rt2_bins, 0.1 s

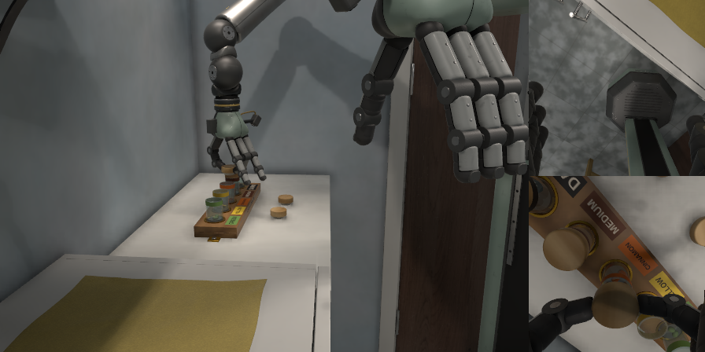R 343 -501 96, 0 0 -100, -35 94 0, 32, tips 0 -27 128, 23 87 141, 0 23 130, -23 84 143. L 433 219 289, 0 0 -100, 0 -100 0, 126, tips 0 76 145, 23 -74 147, 0 -74 147, -23 -74 147. Base. Camera 711 522 360, -40 -88 -25, -91 41 -2

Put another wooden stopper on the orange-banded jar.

0 129 128 128 128 128 128 221 128 128 128 128 128 128 128 128 128 128 128 128 128 128 128 128 128 128 0 128 128 128 128 128 128 128 128 128 128 128 128 128 128 128
